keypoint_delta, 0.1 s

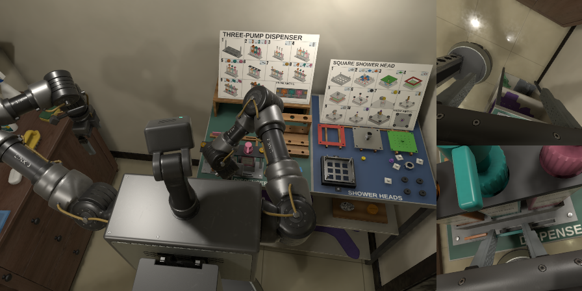R -9 1150 709, 7 87 48, 99 0 -15, 43. L -497 891 698, 0 100 0, -5 0 100, 110. Base. Camera 2057, -4 81 59, 100 6 0

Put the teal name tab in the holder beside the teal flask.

R500503503506500499495500501 L500500500 B500500500
